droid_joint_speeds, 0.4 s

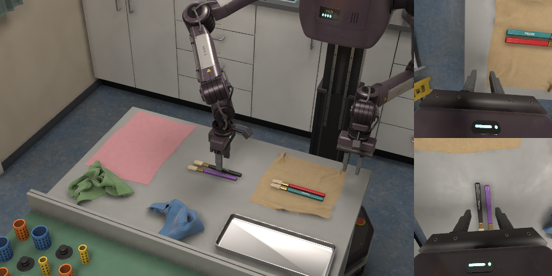R joints 58 47 -85 84 -68 -19 30, 465 -257 898, 0 1 -100, 100 3 0, 56. L joints -17 12 -27 115 33 -88 -5, 352 144 912, 11 0 -99, 0 -100 0, 30. Torso joints 900. Base. Camera 1717 273 2069, -71 -33 -62, -42 91 -1

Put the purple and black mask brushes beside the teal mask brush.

[-0.05, 0.03, -0.02, -0.13, 0.11, 0.04, -0.18, 0.47, 0.00, 0.00, 0.00, 0.00, 0.00, 0.00, 0.00, 0.73, 0.000, 0.000, 0.000, 0.000]
